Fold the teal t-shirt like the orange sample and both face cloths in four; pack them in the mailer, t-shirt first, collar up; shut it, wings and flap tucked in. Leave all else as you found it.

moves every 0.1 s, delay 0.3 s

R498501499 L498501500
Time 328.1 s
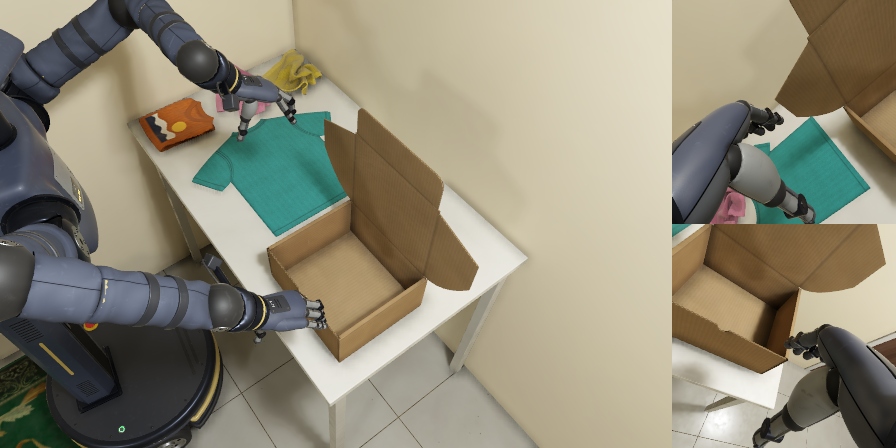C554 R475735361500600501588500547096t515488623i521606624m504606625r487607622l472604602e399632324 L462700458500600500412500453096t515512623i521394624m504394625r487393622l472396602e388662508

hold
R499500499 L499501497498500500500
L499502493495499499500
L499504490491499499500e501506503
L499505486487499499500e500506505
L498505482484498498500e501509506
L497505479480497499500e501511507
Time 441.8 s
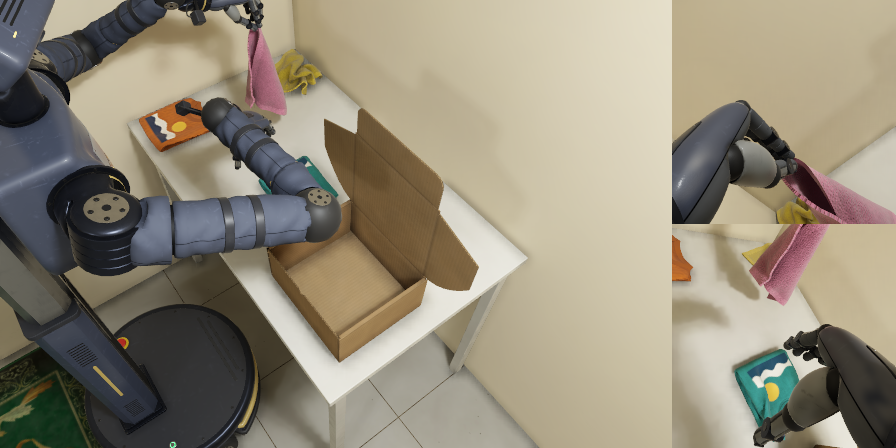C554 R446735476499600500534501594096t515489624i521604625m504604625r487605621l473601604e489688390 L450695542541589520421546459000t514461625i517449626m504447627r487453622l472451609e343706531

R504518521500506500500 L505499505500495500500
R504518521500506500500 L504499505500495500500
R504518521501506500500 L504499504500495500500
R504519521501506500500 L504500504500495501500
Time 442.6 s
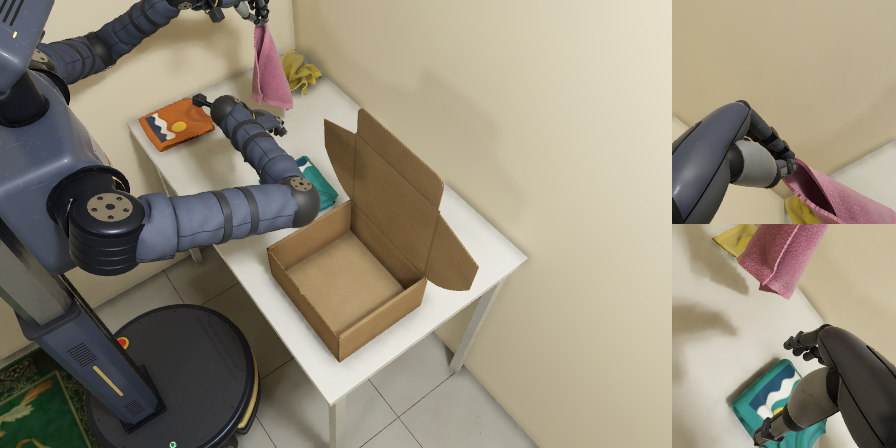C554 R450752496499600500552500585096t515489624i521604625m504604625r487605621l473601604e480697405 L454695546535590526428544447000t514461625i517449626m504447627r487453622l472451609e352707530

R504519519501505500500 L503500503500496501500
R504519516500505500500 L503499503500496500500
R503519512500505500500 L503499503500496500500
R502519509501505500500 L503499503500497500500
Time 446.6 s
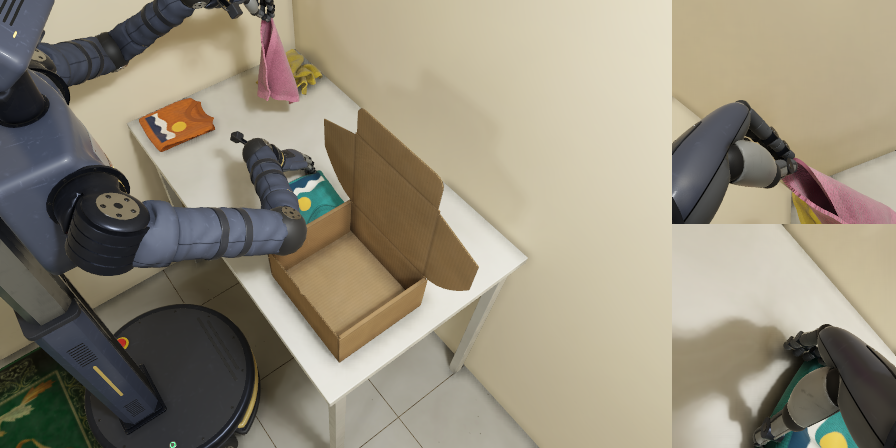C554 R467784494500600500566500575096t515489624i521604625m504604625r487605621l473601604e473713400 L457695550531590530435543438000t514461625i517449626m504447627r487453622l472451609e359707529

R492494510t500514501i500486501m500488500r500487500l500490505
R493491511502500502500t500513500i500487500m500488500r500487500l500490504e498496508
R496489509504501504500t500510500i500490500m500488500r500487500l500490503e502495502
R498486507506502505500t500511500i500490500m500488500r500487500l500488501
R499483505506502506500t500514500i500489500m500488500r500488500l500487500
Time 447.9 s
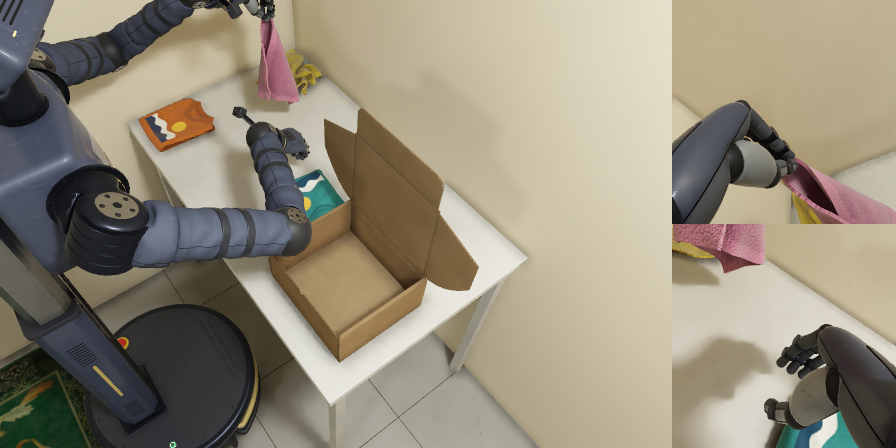C554 R463769502483597517570500572039t515519625i521574626m504574626r487574621l473575609e476711397 L457695550531590530435543438000t514461625i517449626m504447627r487453622l472451609e359707529

R500485505509502508500i500503500
R500485505510502508500
R500485505510502508500
R500486505510503508500
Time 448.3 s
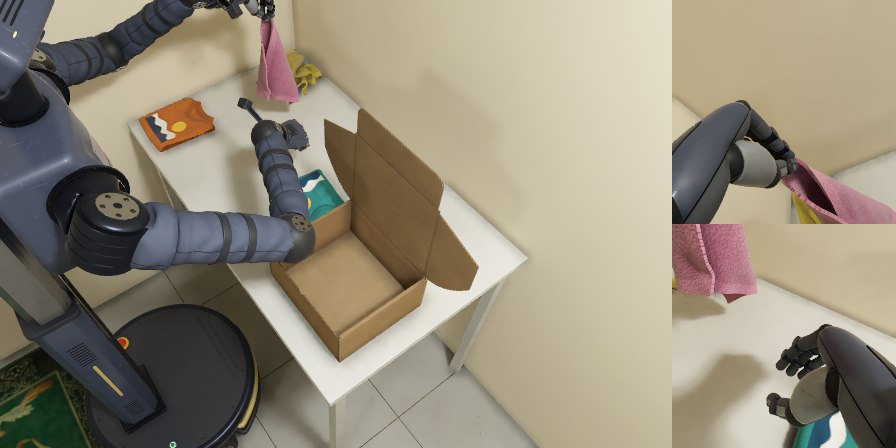C554 R463760505471590532573499569031t515524624i521571625m504571625r487572621l473574609e478711393 L457695550531590530435543438000t514461625i517449626m504447627r487453622l472451609e359707529

R500487505509503508500
R500488505509502508500
R501488504509502508500
R500490503509503508500
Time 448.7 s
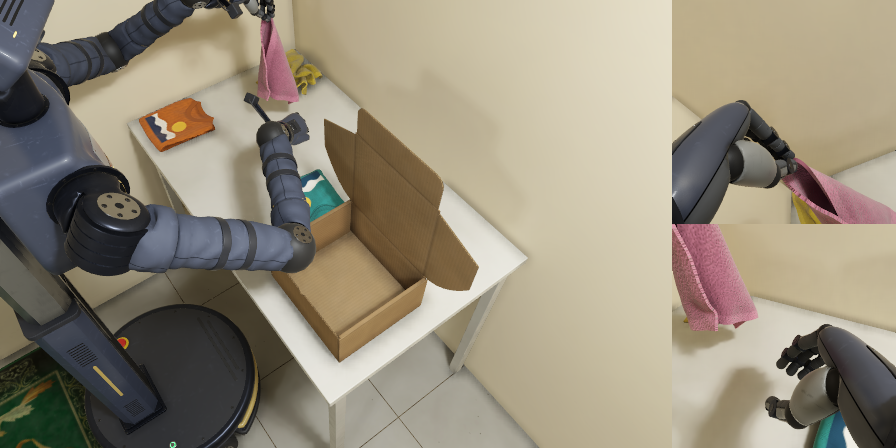C554 R462753508462580546575498566034t515522624i521572625m504571625r487572621l473574609e477714390 L457695550531590530435543438000t514461625i517449626m504447627r487453622l472451609e359707529

R500490504508502507500
R500492504508502506500
R501493503508502506500
R501494503507502506500e496506496
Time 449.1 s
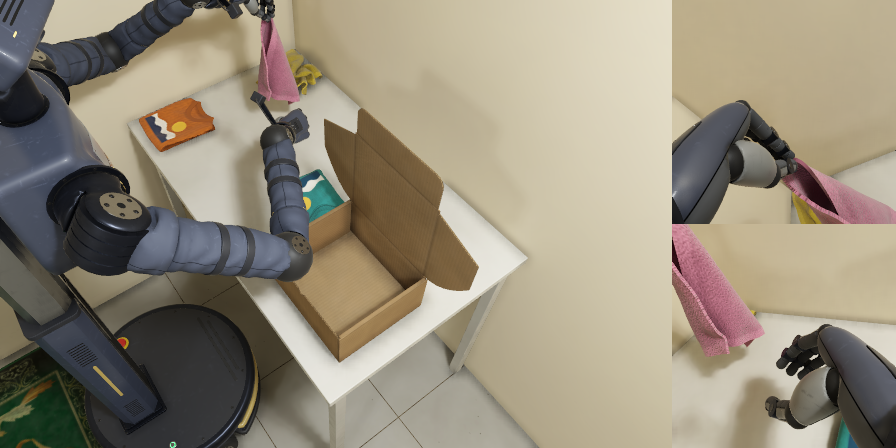C554 R462748510455568557578499563034t515522624i521572625m504571625r487572621l473574609e476717387 L457695550531590530435543438000t514461625i517449626m504447627r487453622l472451609e359707529

R501494503507502506500e497504497
R500496502506502505500e495506497
R501498501505502504500
R501498501504501504500
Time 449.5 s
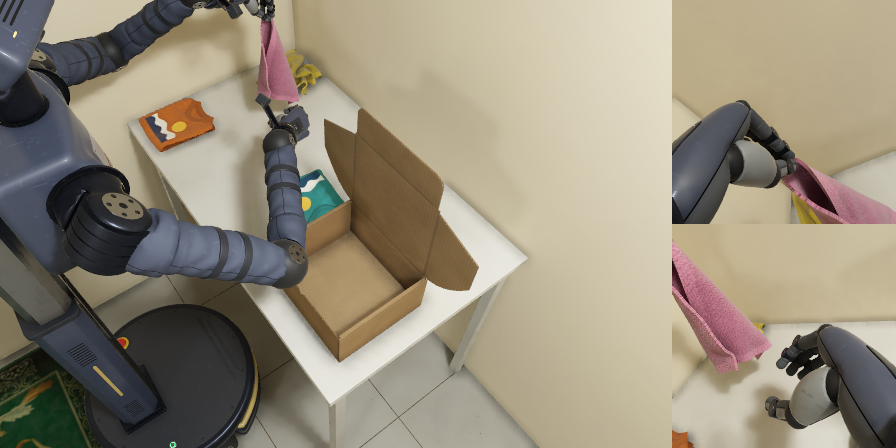C554 R462744512451557566580499560034t515522624i521572625m504572625r487572621l473574609e474720385 L457695550531590530435543438000t514461625i517449626m504447627r487453622l472451609e359707529

R500498501503500503500
hold
R500500500
hold
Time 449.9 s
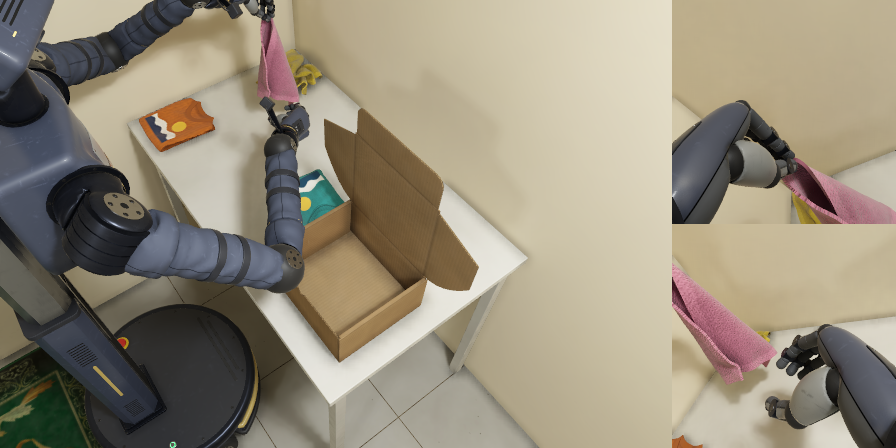C554 R463742513449548571581500558034t515522624i521572625m504572625r487572621l473574609e472722384 L457695550531590530435543438000t514461625i517449626m504447627r487453622l472451609e359707529

hold
R499501504
R497501509
R496501513
R496502514
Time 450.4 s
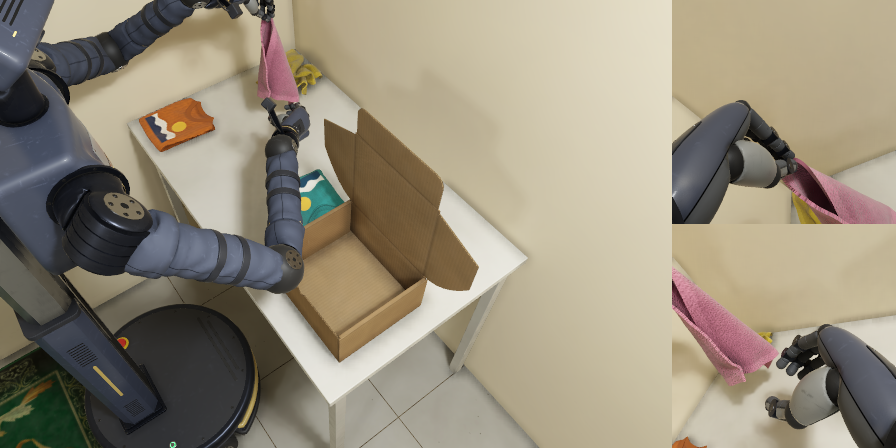C554 R463742513448547572581500559034t515522624i521572625m504572625r487572621l473574609e472723384 L457695550531590530435543438000t514461625i517449626m504447627r487453622l472451609e359707529

R496503515
R496502514
R497501513
R498501510
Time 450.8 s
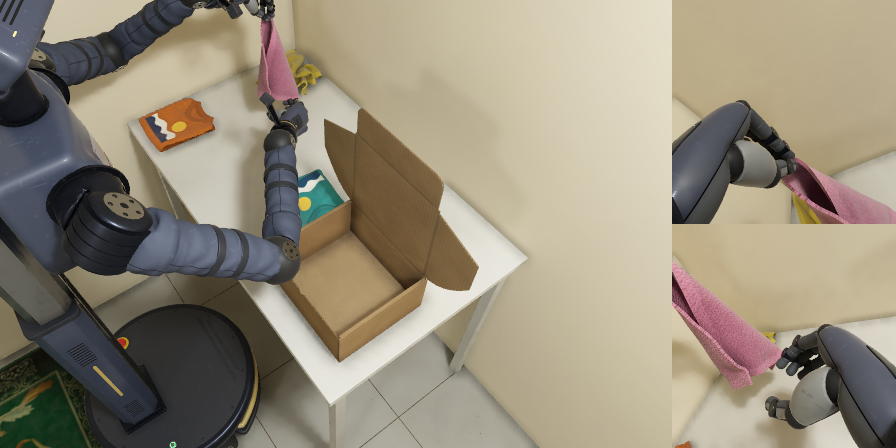C554 R461743519448547571581500559034t515522624i521572625m504572625r487572621l473574609e470723389 L457695550531590530435543438000t514461625i517449626m504447627r487453622l472451609e359707529

R499501506
hold
hold
hold
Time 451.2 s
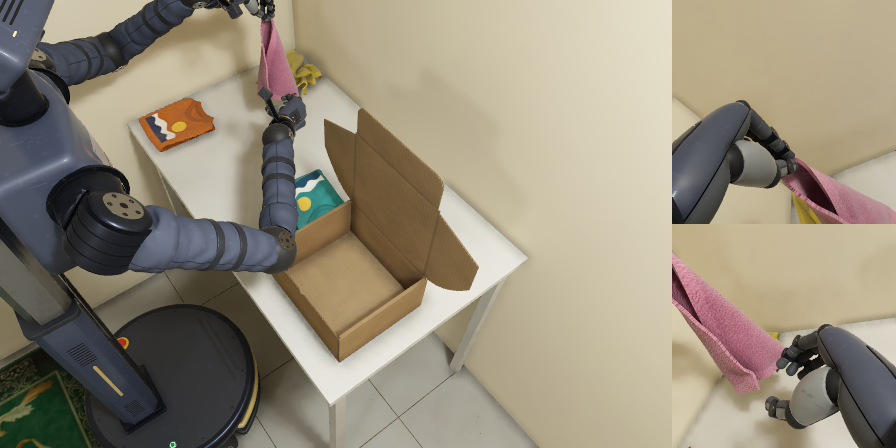C554 R460744524448547572581500559034t515522624i521572625m504572625r487572621l473574609e468722395 L457695550531590530435543438000t514461625i517449626m504447627r487453622l472451609e359707529

hold
R496500503
R492501506
R490502509
R490502511
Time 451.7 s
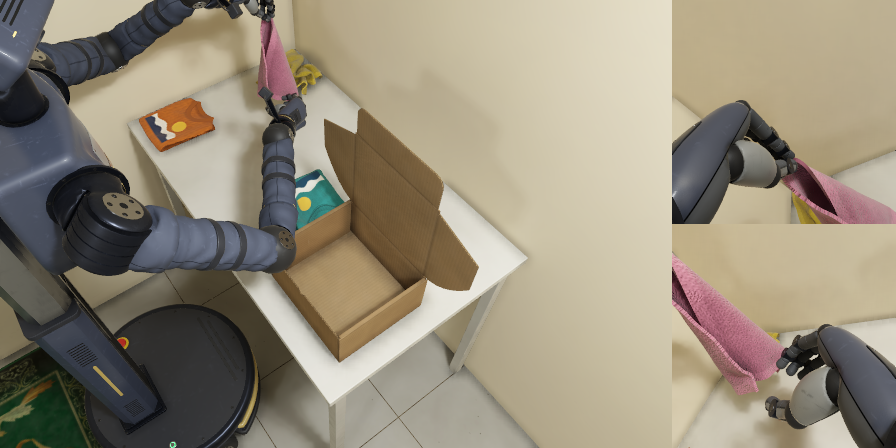C554 R460744524448547572581500559034t515522624i521572625m504572625r487572621l473574609e467722395 L457695550531590530435543438000t514461625i517449626m504447627r487453622l472451609e359707529

R488502513
R489503513
R490503513
R491503512
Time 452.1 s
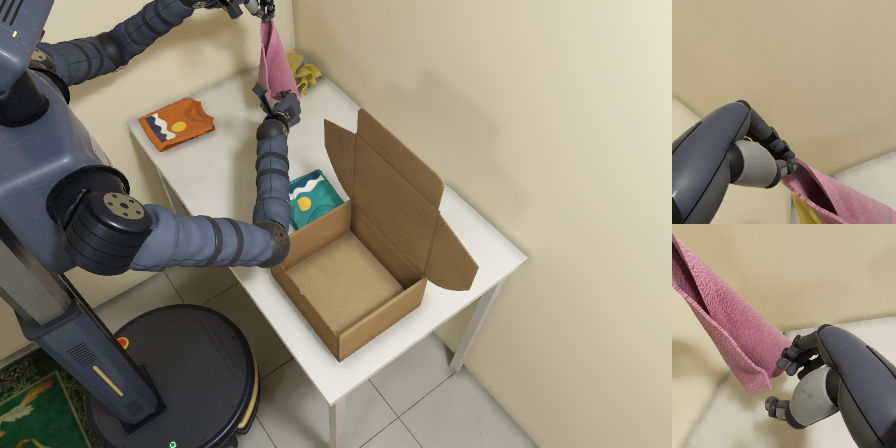C554 R456744528448547572581500559034t515522624i521572625m504572625r487572621l473574609e464723399 L457695550531590530435543438000t514461625i517449626m504447627r487453622l472451609e359707529

R492504511e493499511
R494503509e494498510
R497501505e496499506
Re498500501
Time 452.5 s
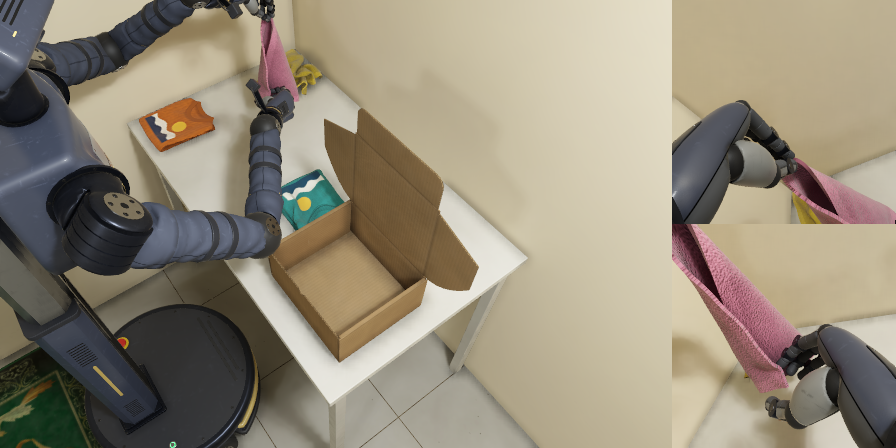C554 R451746534448547572581500559034t515522624i521572625m504572625r487572621l473574609e459724404 L457695550531590530435543438000t514461625i517449626m504447627r487453622l472451609e359707529

hold
hold
hold
hold
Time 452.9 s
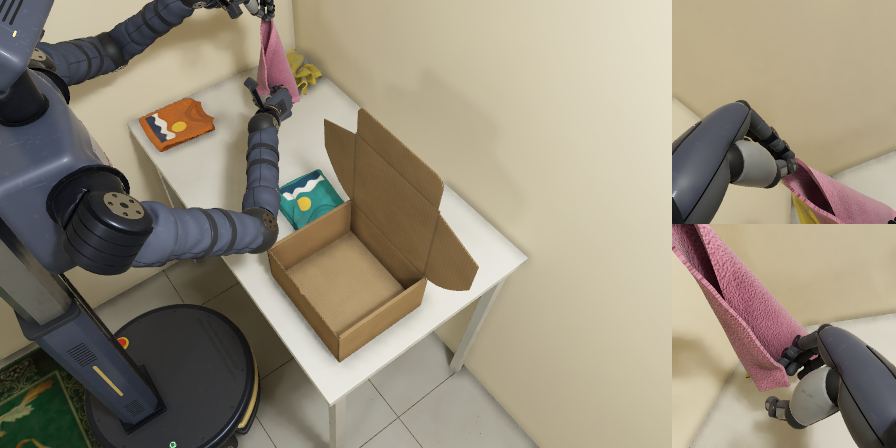C554 R450747536448547572581500559034t515522624i521572625m504572625r487572621l473574609e458723407 L457695550531590530435543438000t514461625i517449626m504447627r487453622l472451609e359707529

Rt500504500i500498500m500496500r500497500l500497500
Rt500506500i500496500m500495500r500495500l500495500
R500500500m500495500l500495500
Rt500505500i500496500m500494500r500495500l500495500
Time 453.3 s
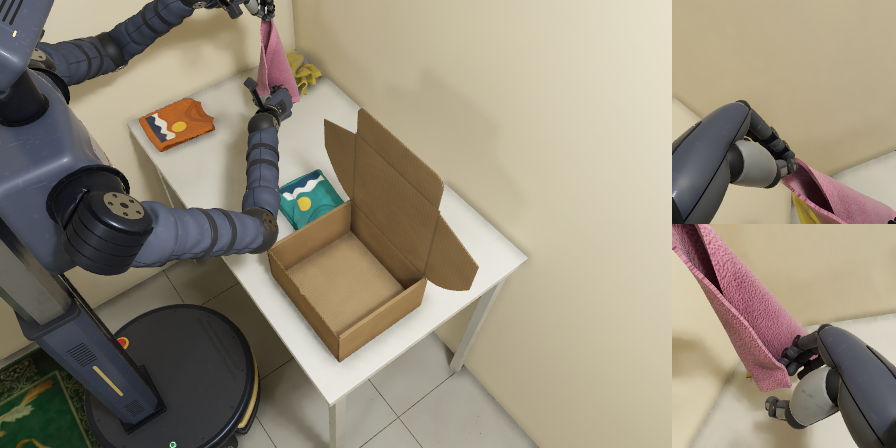C554 R450747536448547572581500559034t515522624i521572625m504572625r487572621l473574609e458724407 L457695550531590530435543438000t514461625i517449626m504447627r487453622l472451609e359707529

Rt500504500i500496500m500495500r500495500l500495500
Rt500504500i500496500m500494500r500495500l500495500
R500499500t500504500i500496500m500494500r500495500l500495500
Rt500504500i500496500m500494500r500495500l500495500
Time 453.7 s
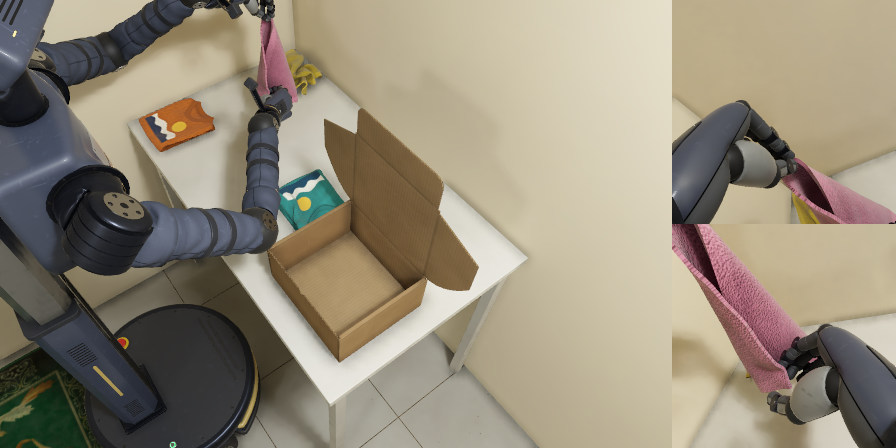C554 R450747536448547572581500559022t515529624i521567625m504565626r487566621l473568609e458723407 L457695550531590530435543438000t514461625i517449626m504447627r487453622l472451609e359707529

Rt500504500i500496500m500494500r500495500l500495500
R500500500t500504500i500496500m500494500r500495500l500495500
Rt500505500i500496500m500494500r500495500l500495500
Rt500505500i500496500m500494499r500495500l500495500
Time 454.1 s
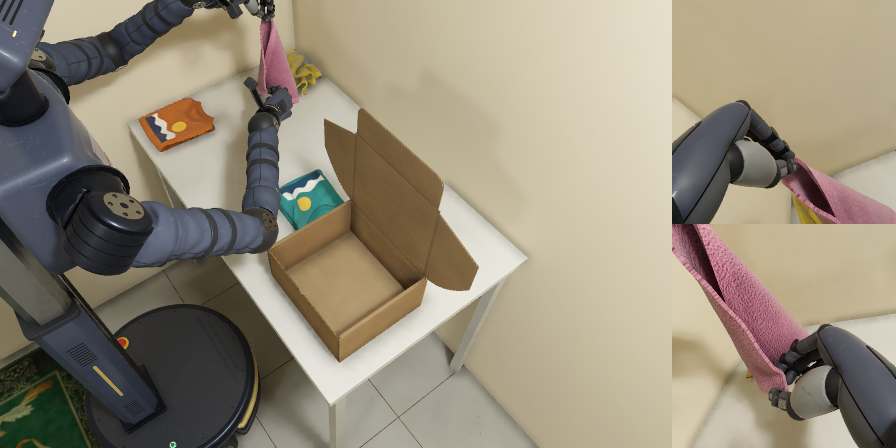C554 R450747536448547572581500559011t515533624i521562625m504557626r487560621l473562609e458723407 L457695550531590530435543438000t514461625i517449626m504447627r487453622l472451609e359707529

Rt500505500i500496500m500494499r500495500l500495500
Rt500505499i500496500r500495500l500495500
Rt500507499i500495500r500495500l500495500
Rt500508499i500495500r500495500l500496500
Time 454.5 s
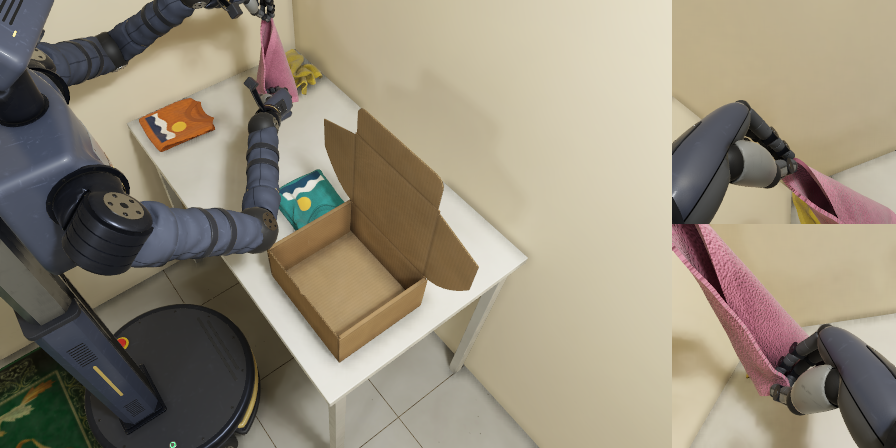C554 R450747536448547572581500559001t515538625i521557625m504551626r487554622l472555609e458723407 L457695550531590530435543438000t514461625i517449626m504447627r487453622l472451609e359707529

Rt500503499i500494500
Ri500493499
Rt500507498i499495499
Rt501517495i499492497m501495498
